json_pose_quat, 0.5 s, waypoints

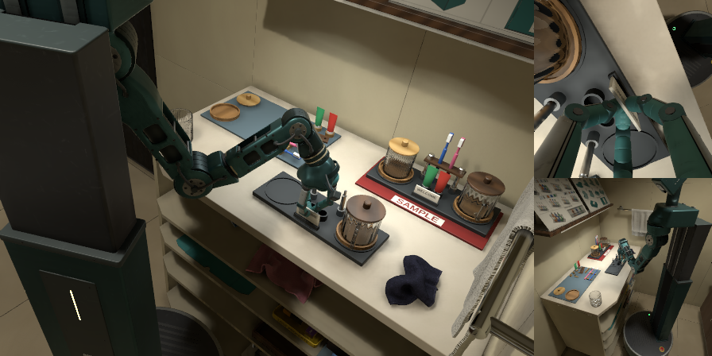R 218 -416 59, -4 2 -100, -2 100 3, 1, tips 0 -7 151, 10 6 152, -6 4 151. Base. Camera -616 -427 821, 77 12 -63, 22 -97 8
{"arm": {"position": [0.218, -0.416, 0.059], "rotation": [0.020, 0.011, -1.000, -0.012], "gripper": 0.001, "thumb": [0.000, -0.007, 0.151], "index": [0.010, 0.006, 0.152], "middle": [-0.006, 0.004, 0.151]}, "base": [0.000, 0.000, 0.000]}

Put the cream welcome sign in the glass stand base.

{"arm": {"position": [0.218, -0.416, 0.048], "rotation": [0.019, 0.011, -1.000, -0.012], "gripper": 0.002, "thumb": [0.000, 0.005, 0.144], "index": [-0.009, -0.005, 0.139], "middle": [0.010, -0.006, 0.140]}}
